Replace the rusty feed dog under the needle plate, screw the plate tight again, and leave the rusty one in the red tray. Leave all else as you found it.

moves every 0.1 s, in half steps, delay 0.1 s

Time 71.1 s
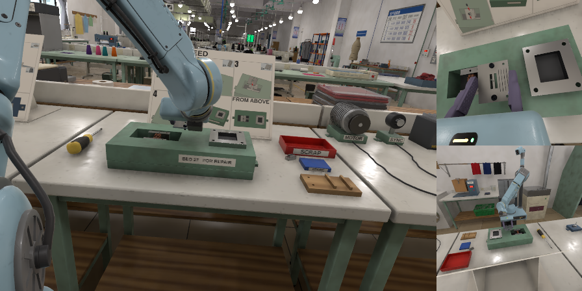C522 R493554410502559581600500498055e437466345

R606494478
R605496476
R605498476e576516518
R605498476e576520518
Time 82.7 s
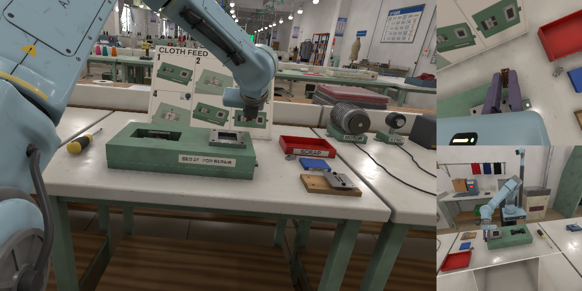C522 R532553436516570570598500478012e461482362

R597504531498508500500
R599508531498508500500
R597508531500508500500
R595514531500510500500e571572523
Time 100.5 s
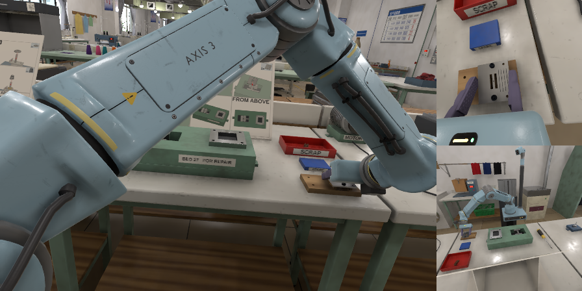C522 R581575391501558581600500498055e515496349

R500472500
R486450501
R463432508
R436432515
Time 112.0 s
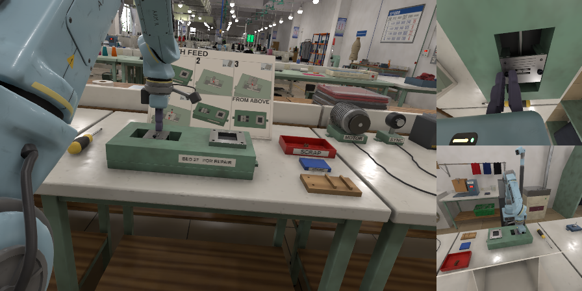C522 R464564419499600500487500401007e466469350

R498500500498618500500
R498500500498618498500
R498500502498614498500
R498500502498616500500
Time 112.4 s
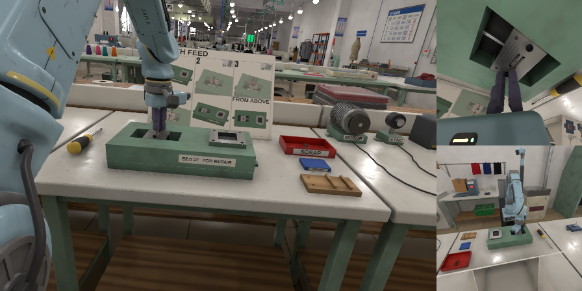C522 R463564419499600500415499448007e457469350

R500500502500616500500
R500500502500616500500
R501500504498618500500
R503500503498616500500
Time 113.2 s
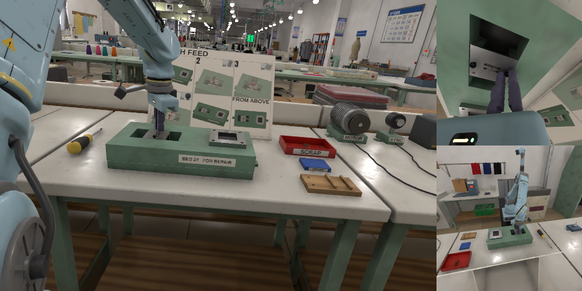C522 R464564421500600500465500594007e439474353

R506502499500618500500
R506502499500618500500
R505502497498616500500
R505502497498614500500e453532511
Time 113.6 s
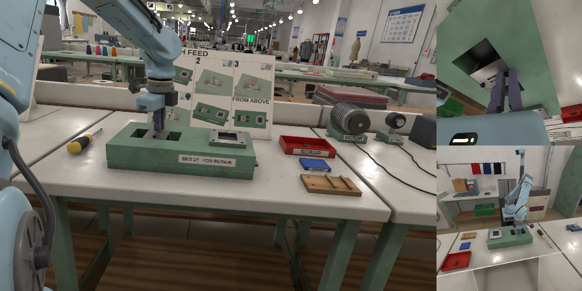C522 R464564421499600499551501586007e430478355

R505502497500616500500
R505502495500616498500
R505502495500616498500
R503502493500618500500
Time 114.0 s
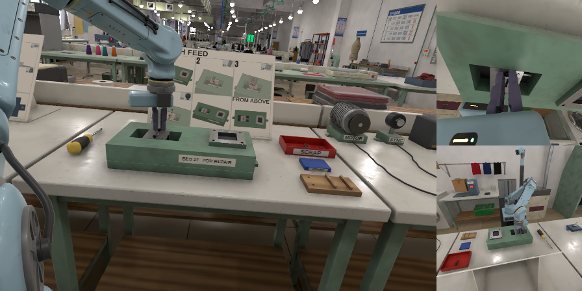C522 R465564420499600500599501515007e420486358

R503502493500618500500
R503502493498612498500
R503502495498576498500
R503502497500528498500
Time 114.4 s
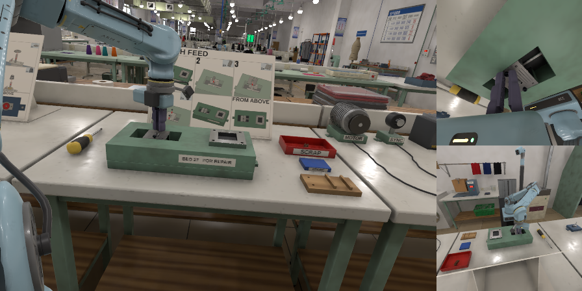C522 R465564419499600500581501442007e413495360

hold
hold
R506502501500450500510
R509502504500400500507
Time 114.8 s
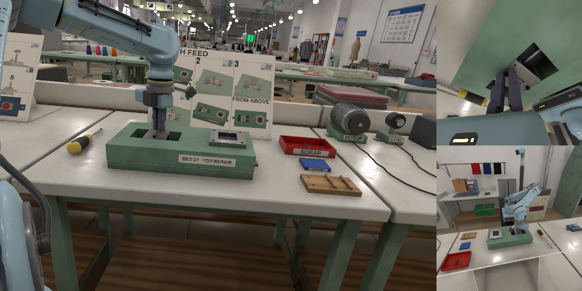C522 R465564419499600500587501451009e414494359

R508502506500380500500
R499502506500382498500e539462491
R497500507500380500500
R497498507500384500500
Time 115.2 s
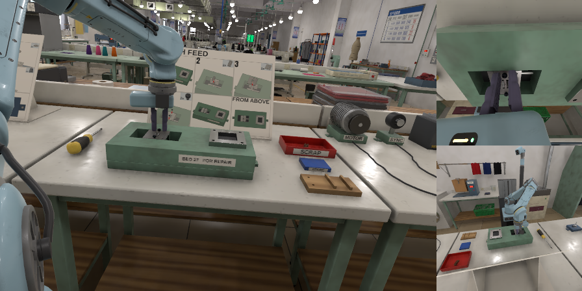C522 R465565421500600500592501539014e423484357

R497498505500382500500
R493498504500382500500
R493500504500384500500
R493500504500382500500
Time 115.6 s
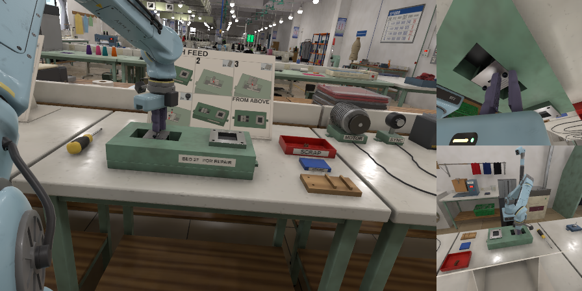C522 R464564421500600500526500596014e433477355

R494500501500384500500
R493498497500384500500
R493498495500382500500e533482490
R495500495500384500500
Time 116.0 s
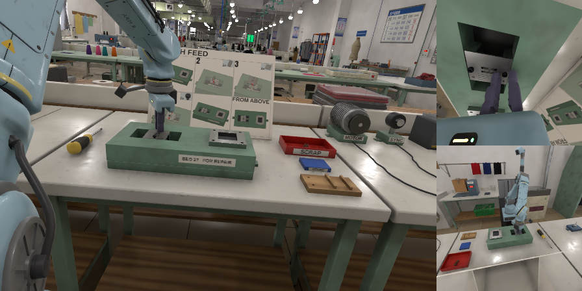C522 R463564421499600500450500587014e441474354

R495502495500384500500
R499498494502384500500
R498500492502384500500
R500500492500382500500
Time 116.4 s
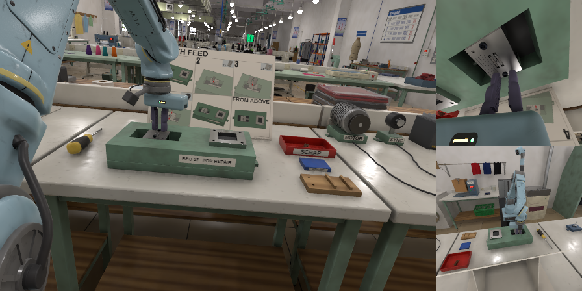C522 R462564420499600500400499504014e451470351

R503500493500384498500
R503500493502384500500
R503498493500386500500
R505498495500388500500
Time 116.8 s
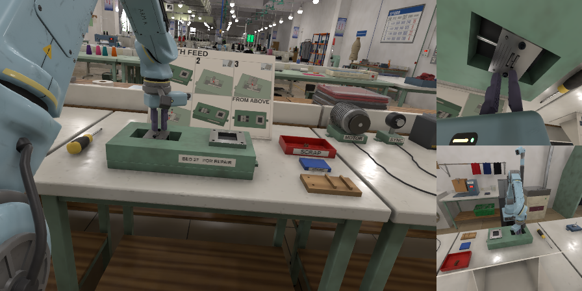C522 R463564418500600499433499426014e460468350

R505500497500388500500
R508500498500390500500
R508502500500386500500
R508500500502388500500
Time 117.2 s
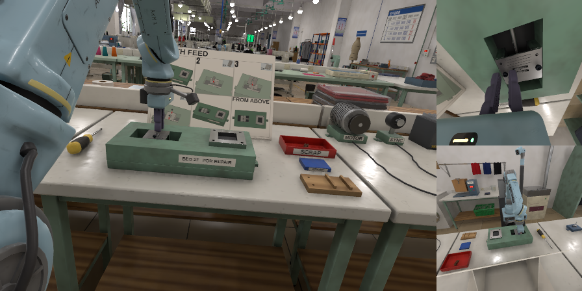C522 R464564418500600499512499401014e469469349

R507500503502388500500
R503500505500388500500e529510502
R501502506500418500500
R500500502500464500500
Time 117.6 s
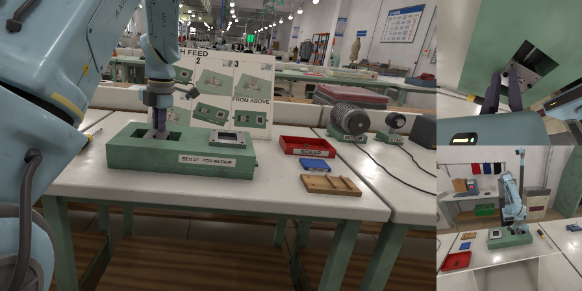C522 R465564419500600500578500437014e475471349

hold
hold
R500500500500502500485
R500500500500508500500
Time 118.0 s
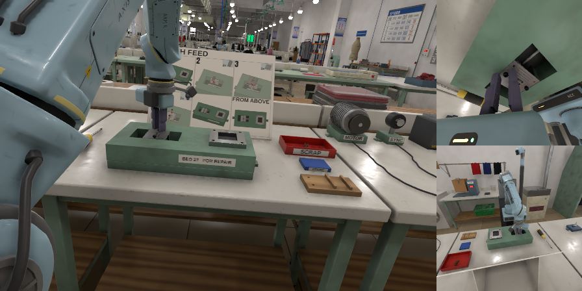C522 R465564419500600500580500440014e475471349

R498500500500522500500
R498500498500558500500
R497500497500592500500
R497500497498608500500
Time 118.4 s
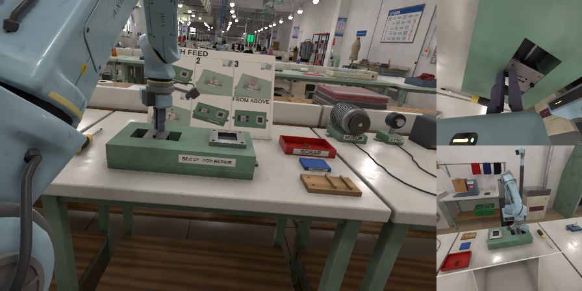C522 R465564419500600500549500413007e472470349

R496500499498612500500
R496500499500616500500
R496500499500618500500
R496500501500616500500
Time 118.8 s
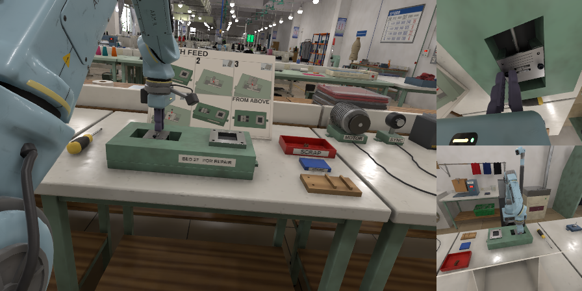C522 R464564419499600500466500406007e464469350

R497500503500616500500
R497500503498616500500
R497500505498618500500
R499500504500616500500
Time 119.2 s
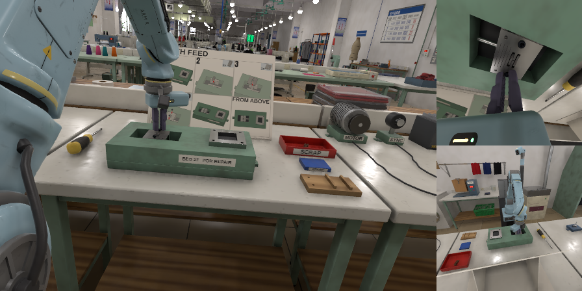C522 R463564419499600499405499468007e456469351

R499500506500616500500e452508507
R499500506500616500500
R501500506500616500500
R501500506500616500500
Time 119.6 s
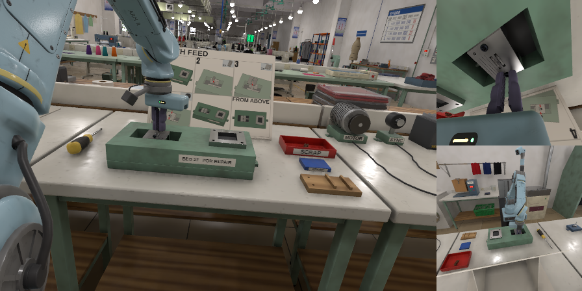C522 R463564420500600500415500553007e446471352

R503500505500616500500
R503500505500616500500
R505500503500618502500
R505500503500616502500
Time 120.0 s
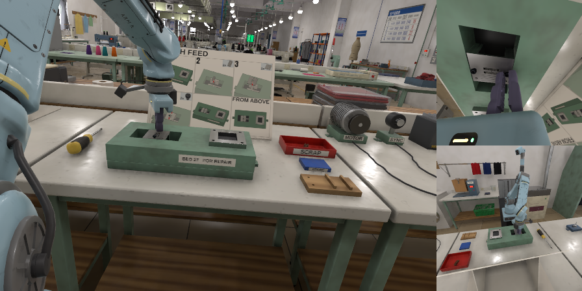C522 R464564421500600500487500599007e437475354

R504500501500616500500
R504500501500616500500
R504500499500616500500e451534511
R504500499500618500500
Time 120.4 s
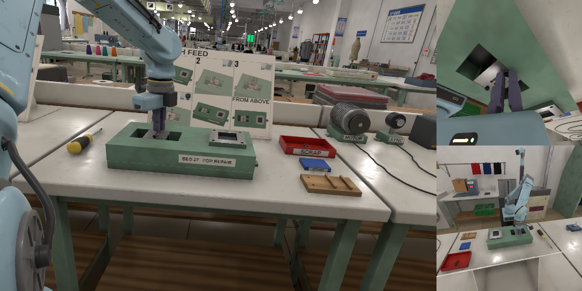C522 R465564421499600499568501573007e428480356

R503502497500618500500
R503502497500616500500
R501502496500618498500
R501502496500616498500
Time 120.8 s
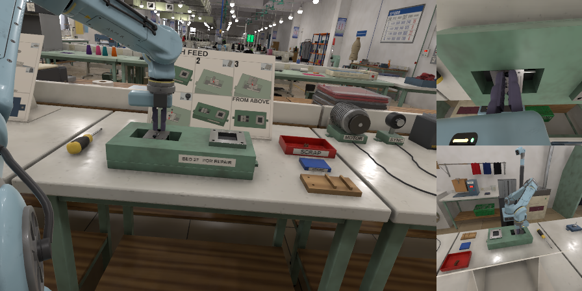C522 R465564420499600499600501492007e418489358

R499502496500614500500
R500500498500576500500
R500500498500528498500
R500500500500506500500
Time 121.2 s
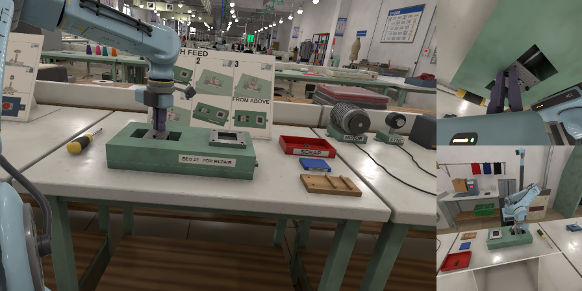C522 R465564419500600500580500440007e412496360

R500500500500500500500
R500500500500496500510
R504500501500460500508
R507502503500412500500
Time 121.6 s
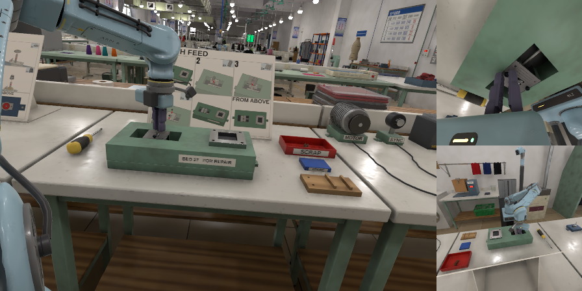C522 R465564419500600500583500444014e413496360

R505500503500386500500
R501498506500382500500
R499498506500382500500
R499500506500382502500
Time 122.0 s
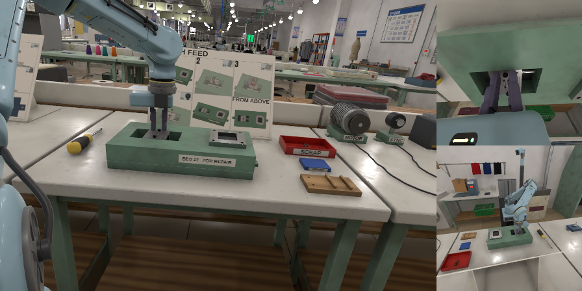C522 R466564420500600499594500535015e423484357

R495500505500384502500e539470493
R495498505500382500500
R493500504500384500500
R495500503500384500500
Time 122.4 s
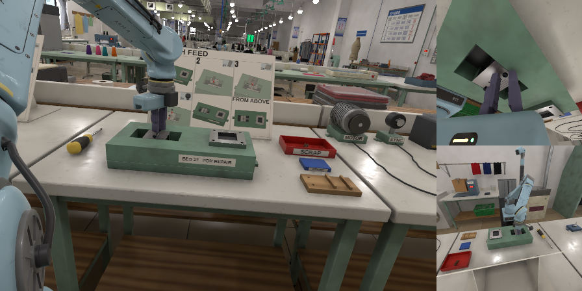C522 R465564421499600500531501595015e433478356

R494498501500384500500
R491498498500384500500
R493500497500382500500
R495500495502384500500
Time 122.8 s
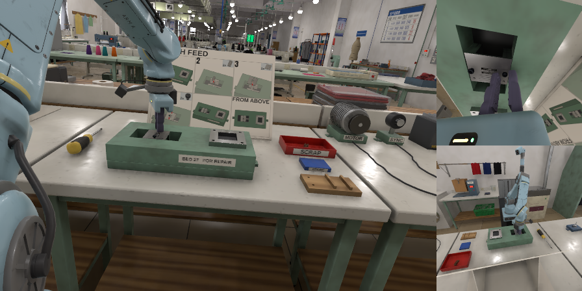C522 R463564421500600499445500583015e442473354

R497500495500384500500
R496498493500382500500
R497500495500382500500
R498500492502382500500
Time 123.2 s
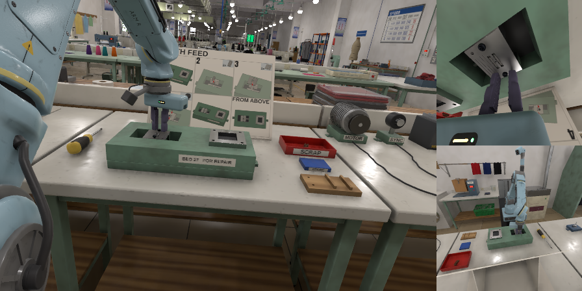C522 R462564420499600499400499510015e451470352

R502502491502382500500
R505500493500384500500
R505498495500386498500e532496495
R505500495502388500500
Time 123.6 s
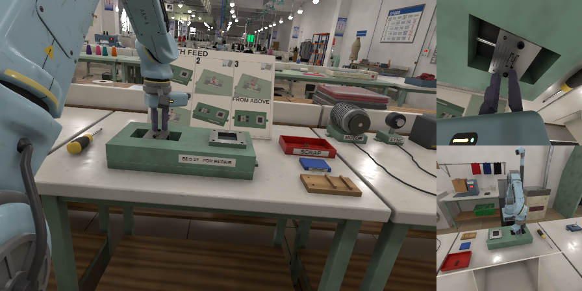C522 R463564419500600499430499428015e460469350

R505500495500388500500
R508500498500388500500
R506500501500390500500
R508500500500388500500
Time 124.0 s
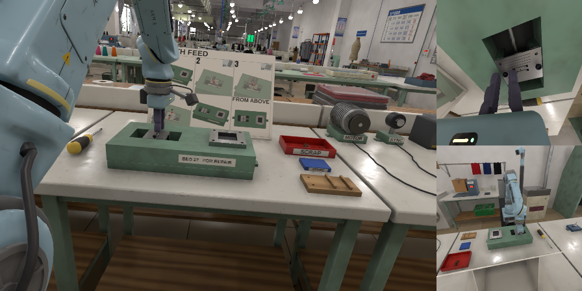C522 R464564418500600499508499400015e468469349

R507500503500388500500
R503502505502388500500
R501502504500412500500
R500500502500456500500
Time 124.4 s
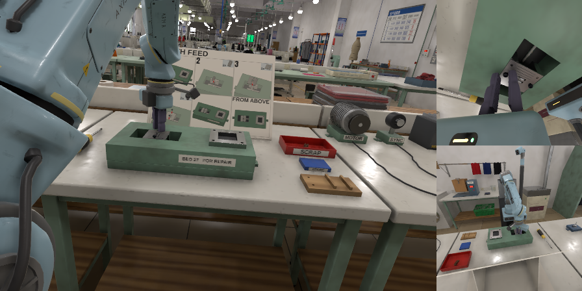C522 R465565419500600500577500436015e476471350

R500500502500488500500
R500500500
R500500500
R500500500500504500485
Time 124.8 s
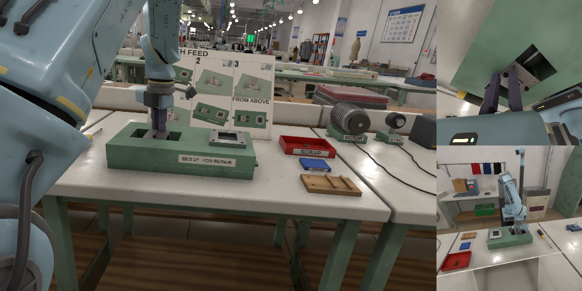C522 R465565419500600500580500440015e476471350

R498500500500512500500
R496500501500534500500
R500500498500572500500
R497500497500600502500
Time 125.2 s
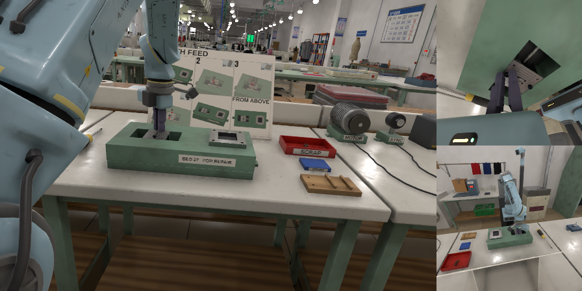C522 R465565419500600500566500425007e475471350

R497500497500610500500
R496500499498612500500
R496500499498616500500e453496502
R496500501500614500500
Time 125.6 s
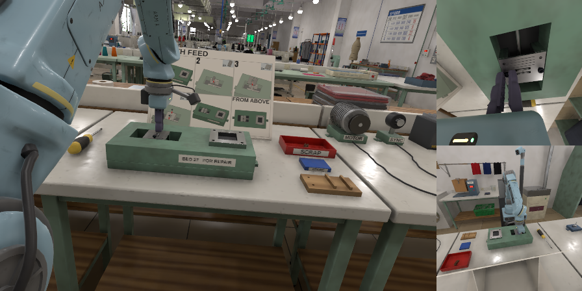C522 R464565419499600500478499403007e465469350

R496500501500614500500
R497500503500616500500
R497500503498618500500
R497500505498616500500
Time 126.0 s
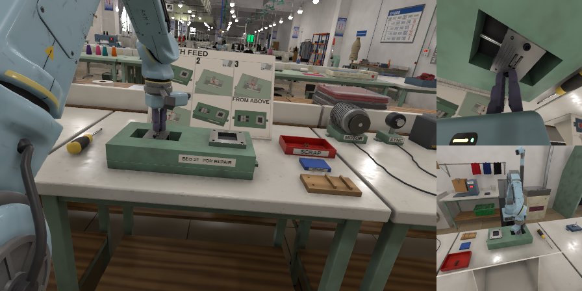C522 R463565419499600500411499455007e457469351

R499500504498616500500
R499500506500616500500
R501500506500614500500
R501500506500618500500
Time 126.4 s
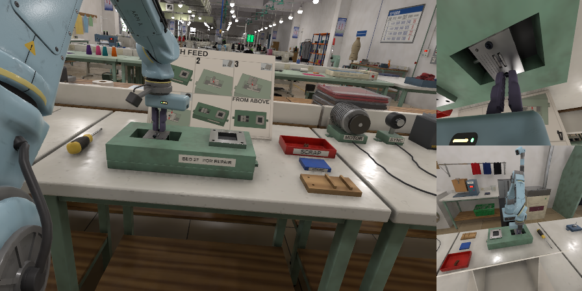C522 R463565420499600500409500541007e448471352

R503500505498616500500
R503500505498614500500
R503500503500616500500e453520509
R505500503500618500500
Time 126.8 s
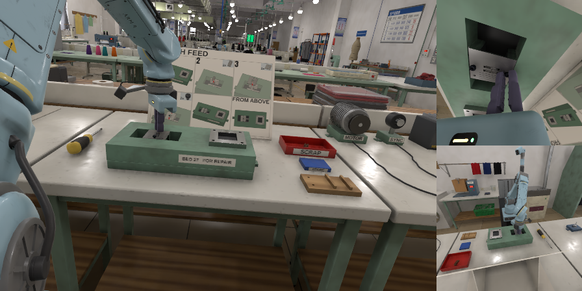C522 R464564421499600499475501597007e439474354

R504500501500616500500
R504500501500618500500
R504500499500616500500
R504500499500614500500
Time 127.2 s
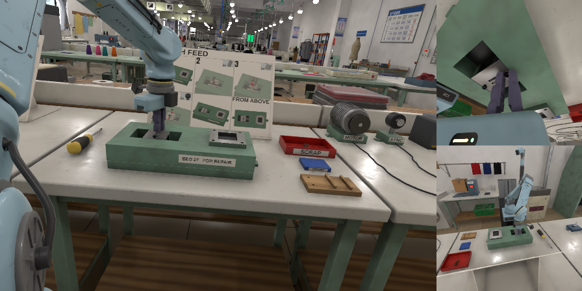C522 R464564421499600499559501581007e429479356

R504500499500616500500
R503500497500616498500
R503500497500618498500e449544512
R501500496500616500500
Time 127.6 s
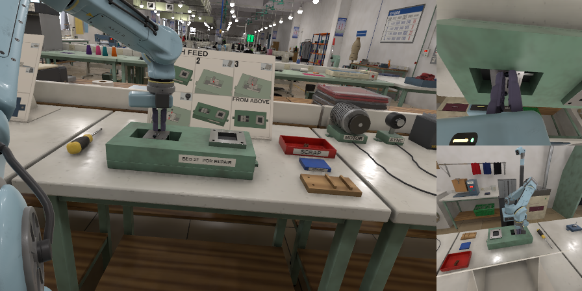C522 R465564420499600499600501505007e419488358

R501500496502616500500
R499500496500602498500
R500500498500558498500
R500500500500518500500
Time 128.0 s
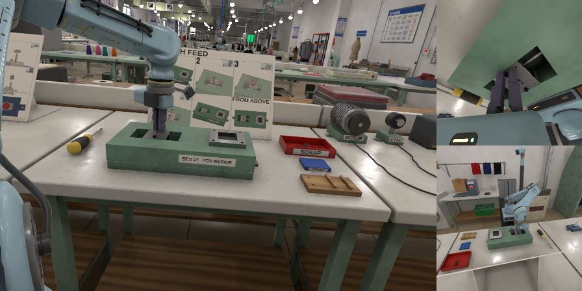C522 R465564419499600500580500441007e412496360

hold
hold
R504500501500450500510
R507500503500400500508
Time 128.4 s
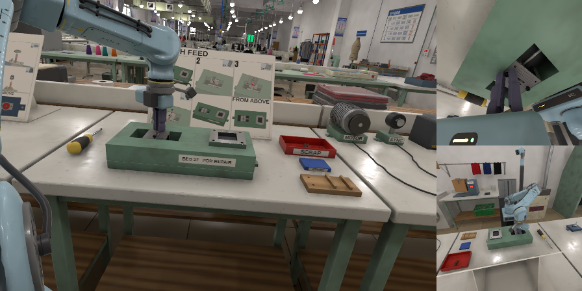C522 R465564419499600499588500452011e414494360

R505500505502382500500
R501500506502382500500
R499500506500384500500
R497498507500382500500
